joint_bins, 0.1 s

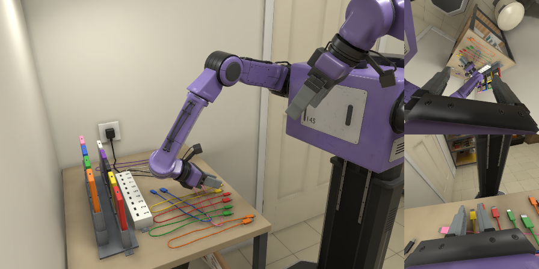R joints 112 -7 -3 77 46 -113 37, 387 -211 828, -84 4 -54, 5 100 0, 27. L joints 153 60 68 128 -20 -82 18, 349 98 1160, 17 -48 -86, 94 34 0, 94. Torso joints 705. Base. Camera 835 520 1343, -45 -81 -37, -87 50 -3

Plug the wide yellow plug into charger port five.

126 127 127 130 124 140 122 73 128 128 128 128 128 128 128 255 128 128 128 128
